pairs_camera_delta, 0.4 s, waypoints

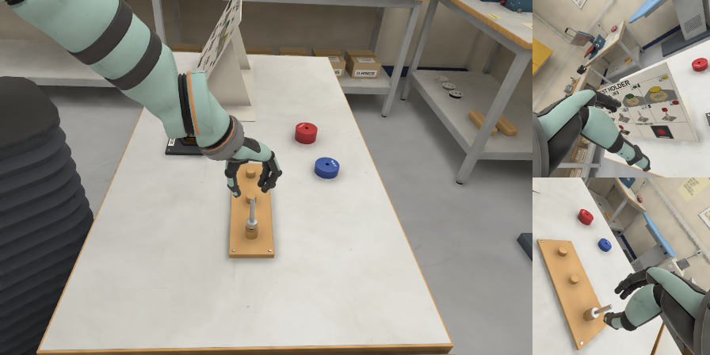R -26 17 604, -6 77 64, 90 -24 37, 33, tips 13 16 104, 20 62 105, 6 62 105. L -231 -443 815, -5 77 64, -74 40 -54, 81, tips 13 10 103, 18 -89 104, 3 -90 105. Base. Camera 525, 5 -77 -64

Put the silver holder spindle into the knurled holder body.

R: position x=+2 y=+30 z=+20 rotation rx=+0.3 ry=+0.3 rz=-0.4 grip=-8 thumb thumb_x=+0 thumb_y=+4 thumb_z=+0 index index_x=+0 index_y=-2 index_z=+0 middle middle_x=+0 middle_y=-2 middle_z=+0 | L: position x=+0 y=+0 z=+0 | base forward=+0 left=+0 turn_left=+0.0
